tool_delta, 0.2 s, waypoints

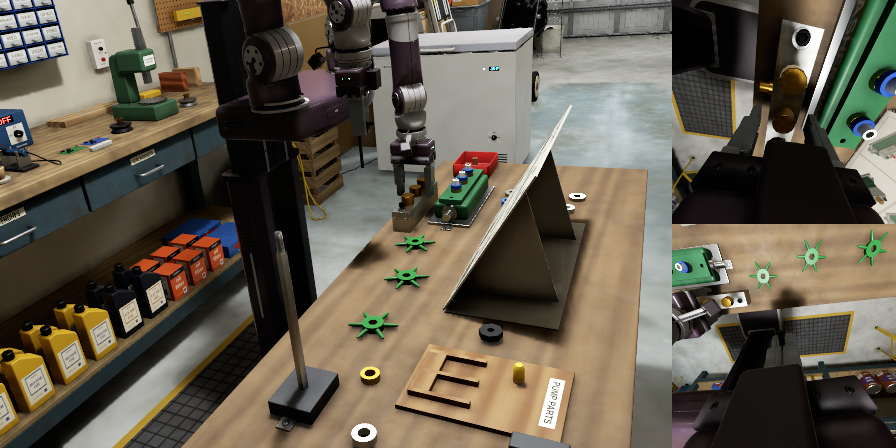R 15 307 1145, 0 100 0, -37 0 -93, 5. L 134 521 1326, 0 100 0, 90 0 -44, 62. Base. Camera 1385, -4 40 91, 99 11 0

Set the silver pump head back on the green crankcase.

R500499500500500500495 L500500524500500500500 B500501500
